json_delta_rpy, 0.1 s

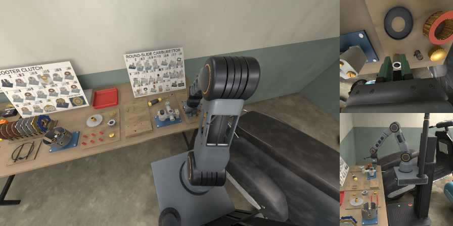R 395 -109 42, 0 0 -100, -2 -100 0, 21. Base. Head -17 54. Camera 10 145 650, 57 -17 -80, -29 -96 0

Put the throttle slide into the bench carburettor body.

{"arm": {"position": {"x": 0.0, "y": 0.0, "z": 2.0}, "grip": 0.08}}
